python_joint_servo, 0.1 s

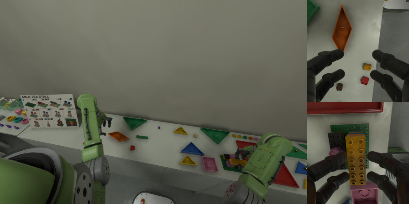R joints 41 -12 71 43 135 128 -86, 413 -482 108, 0 0 -100, -100 -1 0, 30, tips 19 -24 146, 18 22 146, -18 22 146, -18 -22 146. L joints 31 -27 93 50 68 -156 37, 411 394 217, 0 0 -100, -100 0 0, 42, tips 19 29 146, 18 -29 146, -18 -29 146, -18 29 147. Torso joints 825. Base. Camera 115 14 816, 71 13 -70, 18 -98 0
right.servo_j([0.709, -0.202, 1.240, 0.745, 2.349, 2.226, -1.508])
right.gripper.move(0.030)
right.move_thumb(0.019, -0.024, 0.146)
right.move_index(0.018, 0.022, 0.146)
right.move_middle(-0.018, 0.022, 0.146)
right.move_ring(-0.018, -0.022, 0.146)
left.servo_j([0.544, -0.472, 1.628, 0.874, 1.180, -2.731, 0.638])
left.gripper.move(0.042)
left.move_thumb(0.019, 0.029, 0.146)
left.move_index(0.018, -0.029, 0.146)
left.move_middle(-0.018, -0.029, 0.146)
left.move_ring(-0.018, 0.029, 0.147)
torso.move(0.825)
base.move(0.000, 0.000, 0.000)

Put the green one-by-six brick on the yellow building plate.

right.servo_j([0.708, -0.204, 1.280, 0.732, 2.322, 2.272, -1.536])
right.gripper.move(0.033)
right.move_thumb(0.019, -0.024, 0.147)
right.move_index(0.018, 0.025, 0.147)
right.move_middle(-0.018, 0.025, 0.147)
right.move_ring(-0.018, -0.025, 0.147)
left.servo_j([0.543, -0.470, 1.624, 0.874, 1.178, -2.728, 0.637])
left.move_middle(-0.018, -0.030, 0.147)
left.move_ring(-0.018, 0.029, 0.146)
